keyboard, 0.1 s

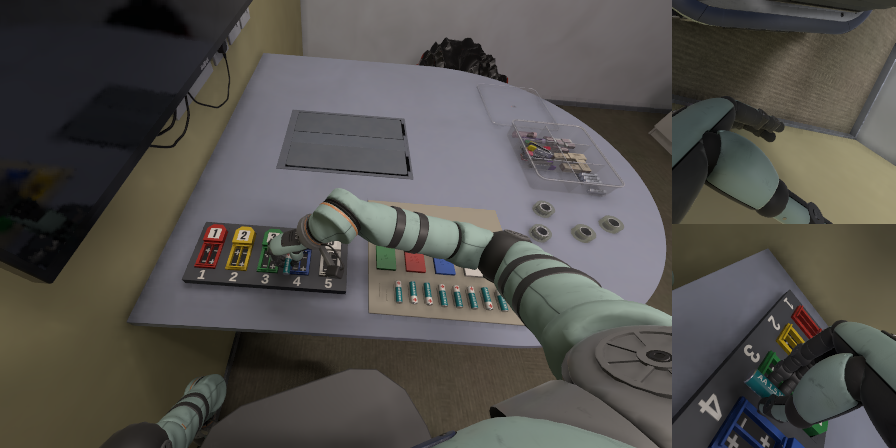R -81 514 261, -5 100 5, -100 -5 6, 9, tips 12 27 105, 18 48 106, 3 49 105. L -302 858 -136, -35 5 -94, -20 -98 2, 81, tips 13 10 103, 18 -89 104, 3 -90 105. Base. Head -17 46. Camera 1326, 4 81 58, 100 -5 0

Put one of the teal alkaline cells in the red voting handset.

R> a20 f1 w4 x9
